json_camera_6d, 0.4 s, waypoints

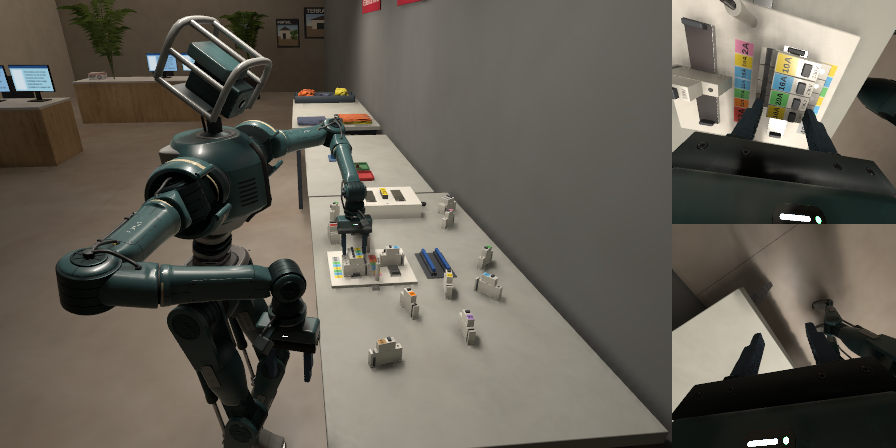R -88 288 823, -1 91 42, -98 -8 16, 58. L 61 88 1419, 1 91 41, -100 4 -8, 56. Base. Camera 752, 0 -91 -42
{"right": {"position": [-0.088, 0.288, 0.823], "rotation": [-0.178, 0.409, -0.895, -0.984, -0.079, 0.160], "gripper": 0.058}, "left": {"position": [0.061, 0.088, 1.419], "rotation": [0.088, 0.411, -0.907, -0.996, 0.044, -0.077], "gripper": 0.056}, "base": [0.000, 0.000, 0.000]}

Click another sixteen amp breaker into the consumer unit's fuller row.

{"right": {"position": [-0.088, 0.288, 0.823], "rotation": [-0.178, 0.408, -0.895, -0.984, -0.079, 0.159], "gripper": 0.058}, "left": {"position": [0.061, 0.076, 1.417], "rotation": [0.106, 0.407, -0.907, -0.994, 0.043, -0.097], "gripper": 0.058}, "base": [0.000, 0.000, 0.000]}
